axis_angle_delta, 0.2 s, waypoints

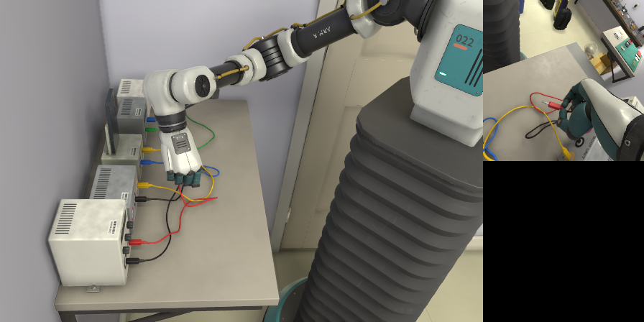R 373 -396 104, -12 -18 -98, 34 92 -21, 0, tips 17 37 106, 19 53 108, 6 44 65, -10 42 58, -21 41 53. Base. Camera 867 131 786, -60 -46 -65, -66 74 9

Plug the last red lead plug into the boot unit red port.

position: -0.2 -0.2 0.0; rotation: -0.12 -0.20 -0.97 22.1; gripper: 0.0; thumb: 0.1 0.7 -0.3; index: 0.1 -0.6 -0.4; middle: 0.0 0.1 -0.1; ring: 0.0 0.1 -0.2; little: 0.0 0.1 -0.1
base: 0.0 0.0 0.0
